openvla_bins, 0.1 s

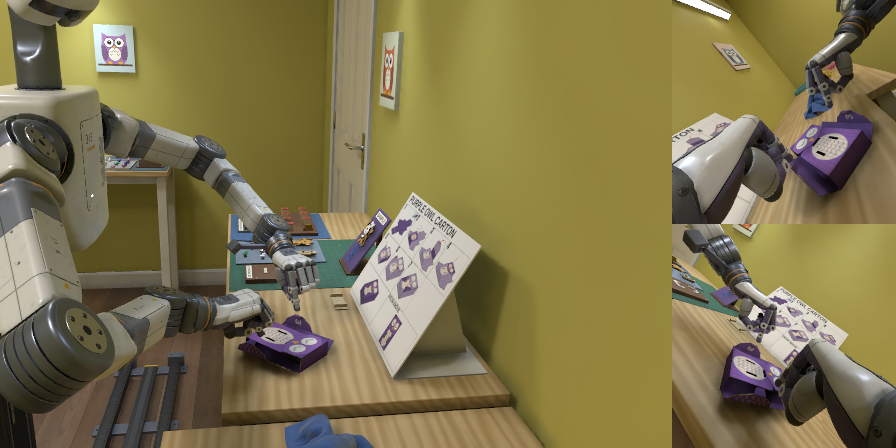R -144 206 1115, 42 70 58, 68 -66 32, 0, tips 21 44 80, 18 46 124, 6 44 74, -10 40 66, -23 39 59. L -82 173 1241, 24 94 -23, -38 31 87, 0, tips 21 -44 80, 18 -48 124, 7 -44 74, -10 -41 66, -22 -38 60. Base. Camera 593, 3 -96 -28

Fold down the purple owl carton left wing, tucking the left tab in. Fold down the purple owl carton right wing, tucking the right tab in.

122 130 126 128 132 128 0 128 128 128 128 128 128 128 128 128 128 128 128 128 128 128 131 127 133 131 139 133 0 128 128 128 128 128 128 128 128 128 128 128 128 128 128 128 128 128 128
